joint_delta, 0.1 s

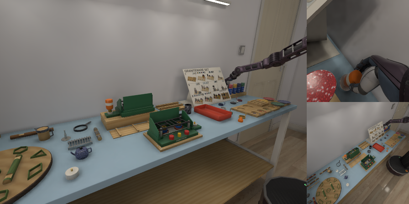R joints 22 57 -14 36 65 -35 -5, 422 -641 63, 0 0 -100, 81 -59 0, 31, tips 12 17 104, 20 60 105, 5 61 105, -8 33 51, -17 33 46. Torso joints 753. Base. Camera 841 831 355, 17 -94 -29, -98 -18 -1

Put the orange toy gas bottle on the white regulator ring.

R491506501514498497512485t502522494i498488497m500491497r500500498l500500498
